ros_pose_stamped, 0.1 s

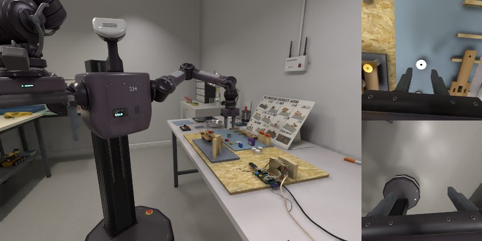R 425 -323 298, 0 0 -100, 0 -100 0, 110. L 233 654 93, 0 0 -100, 50 87 0, 40. Base. Camera 847 -339 410, -72 66 -23, 68 73 -3
right_pose: {position: {x: 0.4250, y: -0.3227, z: 0.2983}, orientation: {x: -1.000, y: 0.000, z: 0.001, w: 0.000}}
right_gripper: {position: 0.1100}
left_pose: {position: {x: 0.2331, y: 0.6542, z: 0.0934}, orientation: {x: -0.258, y: -0.966, z: -0.002, w: 0.001}}
left_gripper: {position: 0.0395}
base: {forward: 0.0000, left: 0.0000, turn_left: 0.000}

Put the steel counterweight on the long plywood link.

right_pose: {position: {x: 0.4252, y: -0.3224, z: 0.2983}, orientation: {x: -1.000, y: 0.000, z: 0.000, w: 0.001}}
left_pose: {position: {x: 0.2336, y: 0.6537, z: 0.0829}, orientation: {x: -0.258, y: -0.966, z: -0.002, w: 0.001}}
base: {forward: 0.0000, left: -0.0001, turn_left: 0.000}
